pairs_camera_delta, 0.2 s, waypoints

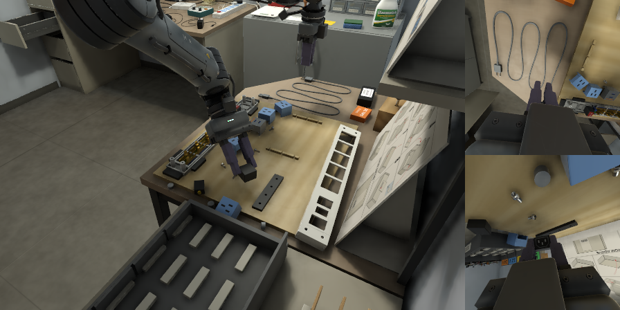R 26 27 711, 36 93 -3, 87 -32 37, 31. L 238 -301 982, 3 78 63, -51 55 -66, 10. Base. Camera 531, -3 -78 -63

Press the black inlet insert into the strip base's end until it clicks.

R: position x=-1 y=-25 z=+3 rotation rx=+4.0 ry=+1.2 rz=+3.2 grip=-31 | L: position x=+0 y=+0 z=+0 grip=+1 | base forward=+0 left=+0 turn_left=+0.0
